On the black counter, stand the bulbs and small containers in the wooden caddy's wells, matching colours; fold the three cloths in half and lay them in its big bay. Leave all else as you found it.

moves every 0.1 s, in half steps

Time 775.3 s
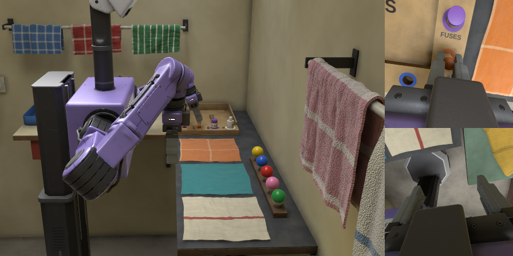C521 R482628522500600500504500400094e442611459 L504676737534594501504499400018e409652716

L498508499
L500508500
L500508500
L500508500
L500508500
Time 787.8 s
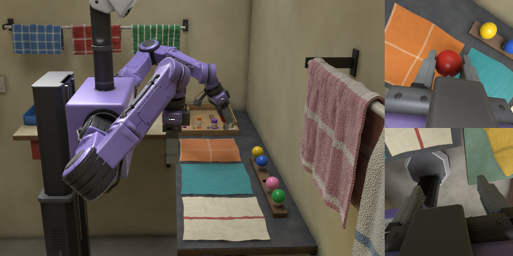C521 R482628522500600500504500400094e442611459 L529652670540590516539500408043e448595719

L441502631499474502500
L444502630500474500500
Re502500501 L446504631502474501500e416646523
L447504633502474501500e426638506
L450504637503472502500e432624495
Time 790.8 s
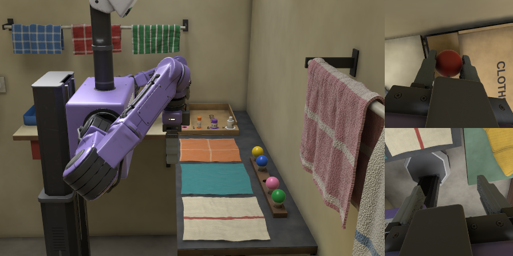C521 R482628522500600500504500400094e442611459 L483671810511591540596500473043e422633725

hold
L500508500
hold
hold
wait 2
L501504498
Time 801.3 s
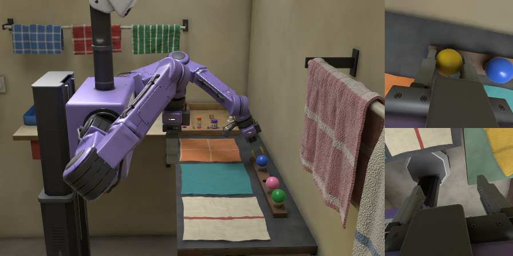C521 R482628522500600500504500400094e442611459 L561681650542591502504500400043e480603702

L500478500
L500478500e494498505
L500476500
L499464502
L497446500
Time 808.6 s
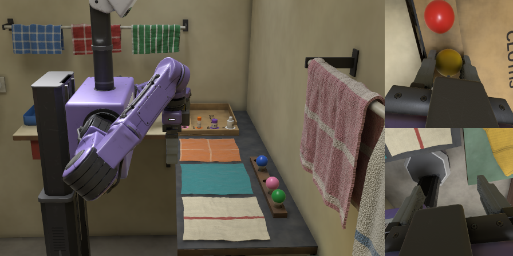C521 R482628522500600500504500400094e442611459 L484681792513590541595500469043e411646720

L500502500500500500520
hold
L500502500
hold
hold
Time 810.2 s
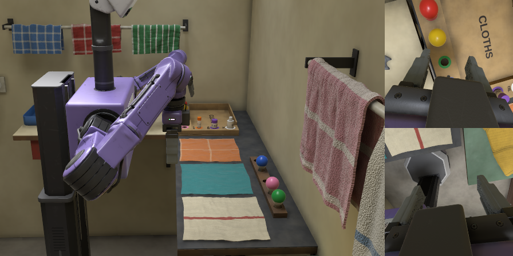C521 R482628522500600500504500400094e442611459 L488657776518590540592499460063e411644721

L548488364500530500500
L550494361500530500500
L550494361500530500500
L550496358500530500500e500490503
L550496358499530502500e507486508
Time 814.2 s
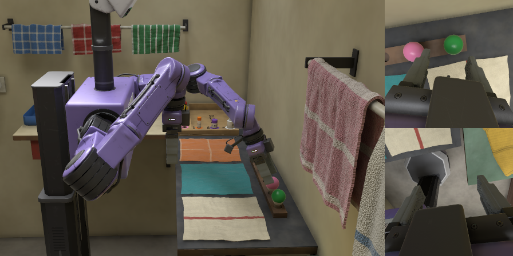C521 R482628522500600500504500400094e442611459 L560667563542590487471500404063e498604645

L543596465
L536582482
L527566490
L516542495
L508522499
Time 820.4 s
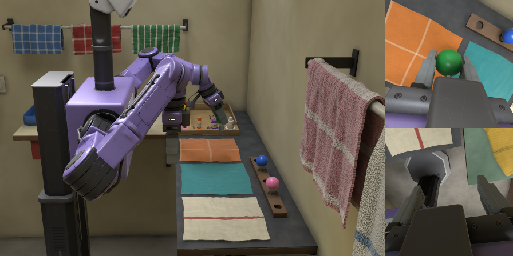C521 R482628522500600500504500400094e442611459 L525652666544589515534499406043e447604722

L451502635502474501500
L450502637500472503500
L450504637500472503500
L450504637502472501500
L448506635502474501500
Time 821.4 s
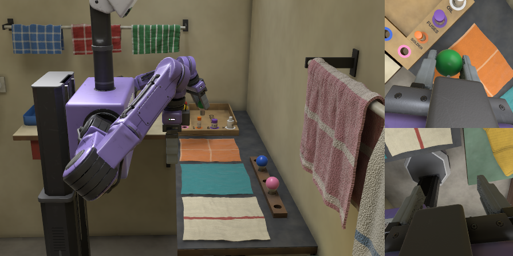C521 R482628522500600500504500400094e442611459 L507653718536589529564499423043e413639723

L445508636502472501500
L445508636502472501500
L445508636500472503500
L445508636500472503500e486526485
L446508634502472501500
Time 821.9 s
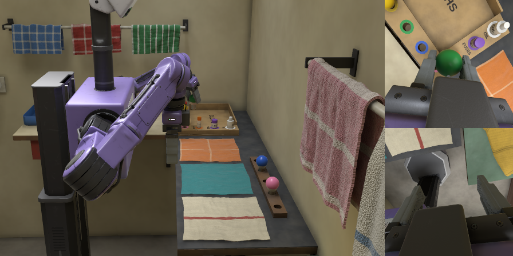C521 R482628522500600500504500400094e442611459 L497654744529589534577500436043e407645719

L446508634502472501500
L447512633502474501500
L452530623500476500500e502516494
L456554607500478500500e503526490
L470576575
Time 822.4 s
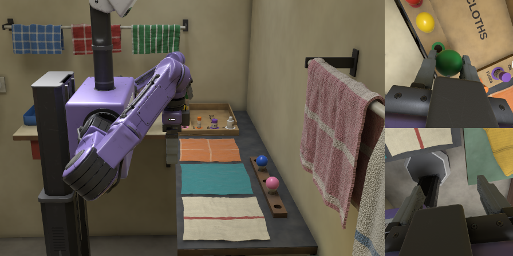C521 R482628522500600500504500400094e442611459 L487658769523589539586499449043e407649718

L482588544
L493582517
L496566505
L500542500
hold
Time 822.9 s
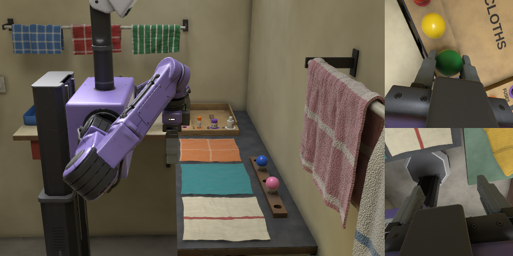C521 R482628522500600500504500400094e442611459 L485672774521589540588500453043e405653715

L500508500
hold
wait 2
L500500500
L501504498
L501506498
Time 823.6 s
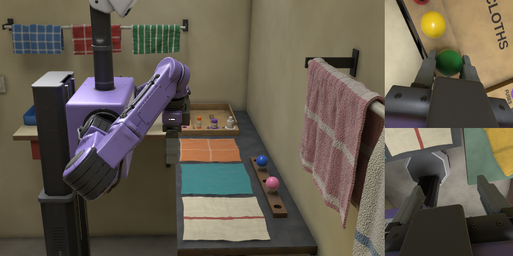C521 R482628522500600500504500400094e442611459 L485674774522589540588500453043e404654714

L501508498
L501508498
L500508500
L500508500e501510496
L500510500
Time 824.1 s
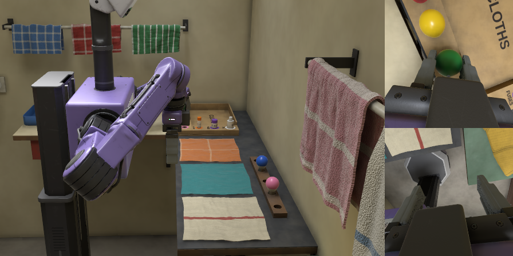C521 R482628522500600500504500400094e442611459 L485675774522589540588500453043e404654714

L500510500
L500510500
L500508500
L498508499
L498508499
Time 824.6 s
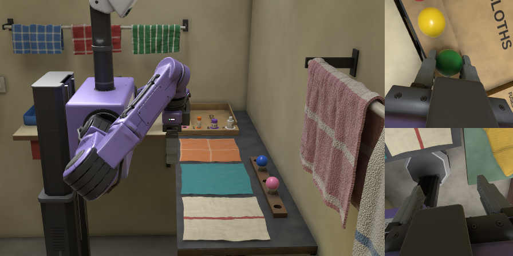C521 R482628522500600500504500400094e442611459 L485677774521589540588500453043e404655713

L500508500
L500508500
L500508500
L500508500
L500508500
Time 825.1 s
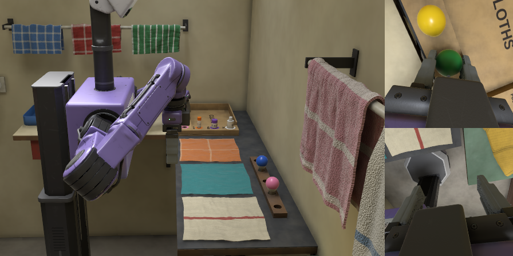C521 R482628522500600500504500400094e442611459 L485679774521589540588500453043e404656713

L500508500
L500510500
L500510500
L500510500
hold
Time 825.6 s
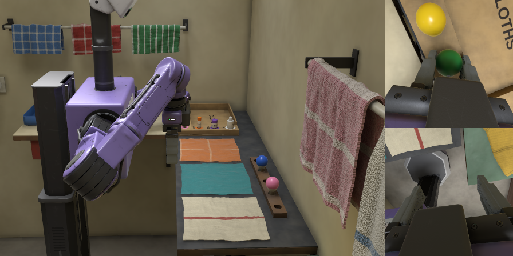C521 R482628522500600500504500400094e442611459 L485681774521589540588500453043e404656713

hold
hold
hold
L500500500500500500520
hold
hold
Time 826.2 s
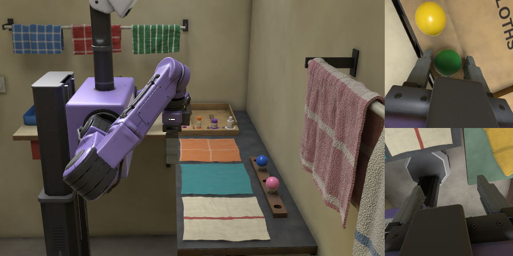C521 R482628522500600500504500400094e442611459 L485681774521589540588500453063e403656713

hold
hold
hold
hold
hold
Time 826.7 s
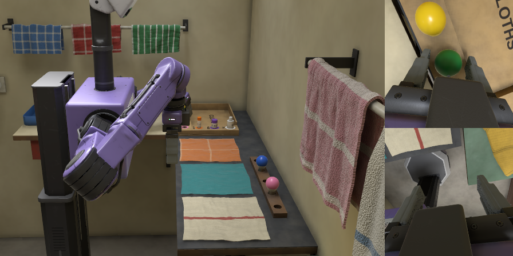C521 R482628522500600500504500400094e442611459 L485681774521589540588500453063e403656713

L498480496
L498456493e504494505
L495420489e506484512
L495394484e511474518
L502384467500504500500e511464523
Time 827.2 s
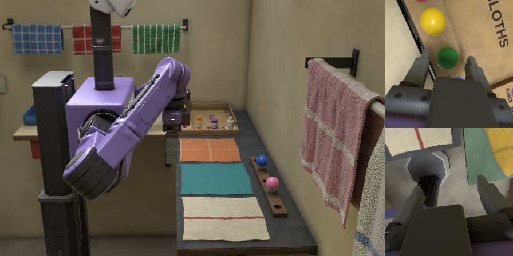C521 R482628522500600500504500400094e442611459 L485672773522589540588500453063e404654714

L512390447499508502500e508462523
L529420420499514502500e507466520
L543450398498520503500e505472516
L555476381498524503500e505476514
L559488375498528503500e509474514
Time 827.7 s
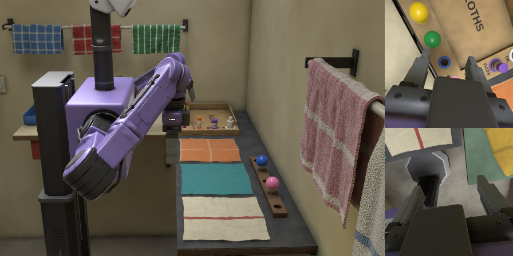C521 R482628522500600500504500400094e442611459 L490656758525589538583500445063e406648718

L562494372498528503500e515472516
L560494371498528503500e523466519
L560494371496528502500e529462521
L560494371495528504500e537456524
L560494371496528502500
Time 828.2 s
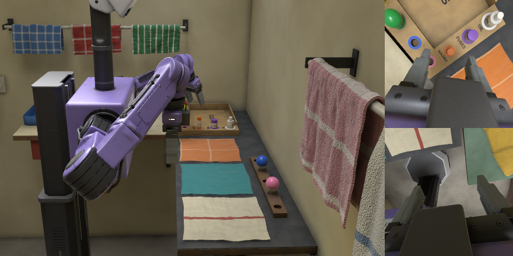C521 R482628522500600500504500400094e442611459 L501654734529590532572501430063e410642721

L560494371496528502500
L562496372496528502500
L562498372496528502500
L563502370496528502500
L565504371496528502500
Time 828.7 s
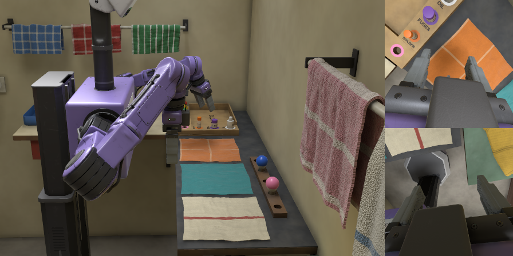C521 R482628522500600500504500400094e442611459 L513653709533591525558501419063e421629726

L563506373497526500500
L563506373497526500500
L563508373497526500500
L565510374497526500500
L567512375497526500500
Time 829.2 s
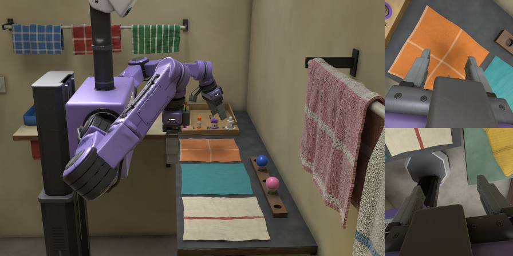C521 R482628522500600500504500400094e442611459 L525654684535592518543501410063e439611725

L568514374498526499500
L568516374498526499500
L568516374498526499500e607442439
L567516375498526499500e604454432
L567516375498526499500e603468427
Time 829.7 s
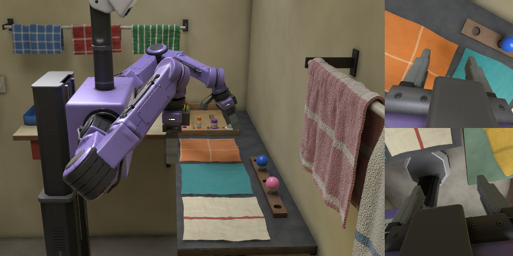C521 R482628522500600500504500400094e442611459 L538657660537592512528501404063e460597715

L568518376498526499500e600478422
L569518375498526499500e595486418
L568522376498526499500e590496415
L569530382498526499500e584504413
L567554402498520499500e576524424
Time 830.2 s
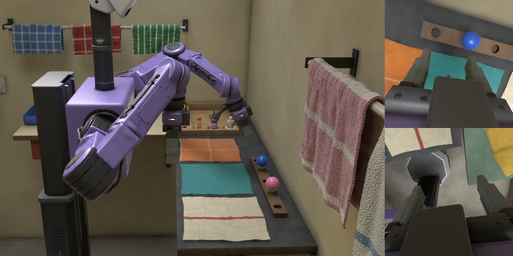C521 R482628522500600500504500400094e442611459 L551661637539592505511501401063e479594699

L563578427498516499500
L552594459
L543596482
L532582496
L524564501e518540489
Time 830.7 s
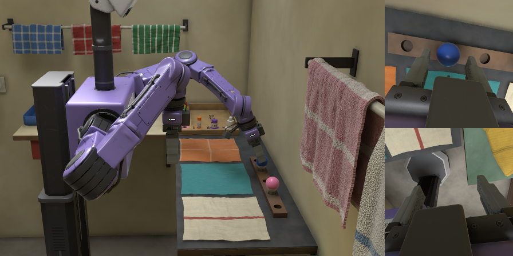C521 R482628522500600500504500400094e442611459 L560677627539592502504501400063e489601688

L516540502e511530495
Le504514498
hold
hold
hold
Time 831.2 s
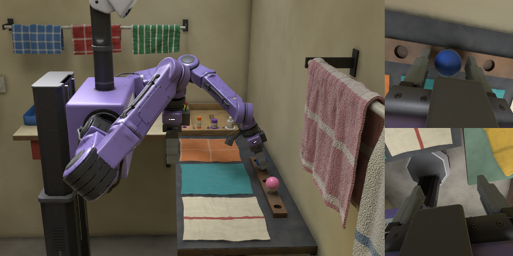C521 R482628522500600500504500400094e442611459 L562682627539592502504500400063e490604687

hold
L500500500500500500497
hold
L500500500500500500497
hold
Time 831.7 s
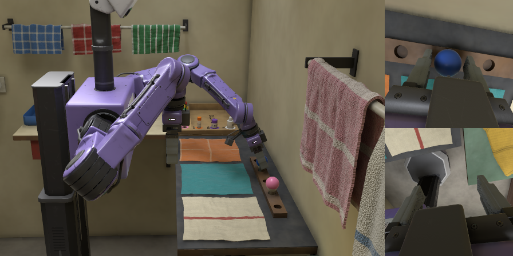C521 R482628522500600500504500400094e442611459 L562682627539592502504500400057e490604687

L500500500500500500497
hold
L500500500500500500497
hold
L499500502500500500497
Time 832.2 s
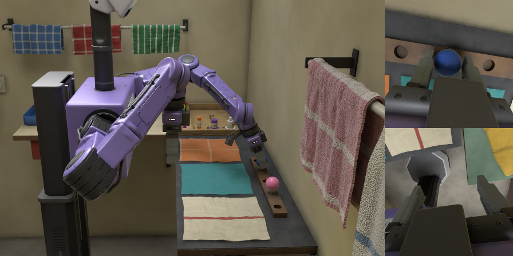C521 R482628522500600500504500400094e442611459 L562682627539592502504500400048e490604687

hold
L499500502500500500497
hold
L500500500500500500497
hold
L500500500500500500497
hold
L500500500500500500497
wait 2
L500492500
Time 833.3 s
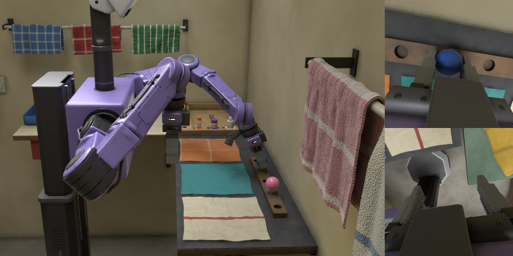C521 R482628522500600500504500400094e442611459 L562682627539592502504500400043e490604687

L500486500
L500480500
L500478500
L500478500
L500476500
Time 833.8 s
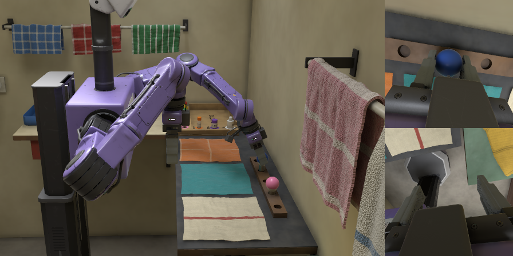C521 R482628522500600500504500400094e442611459 L562678627539592502504500400043e490602688

L500464500e494488505
L497446500e490480507
L486418499e482470514
L472398502
L453396523500496500500
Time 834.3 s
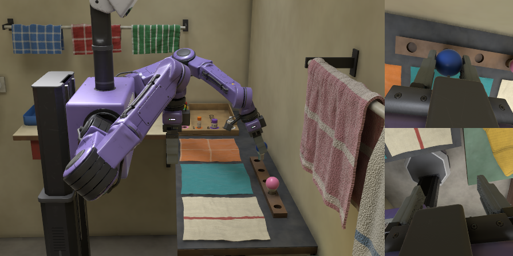C521 R482628522500600500504500400094e442611459 L560665627539592502504500400043e487598689

L442408549500490500500
L435438582500484500500e431472571
L435464606499480502500e423492582
L436484622499478502500e416508587
L437492627500476503500e412518587
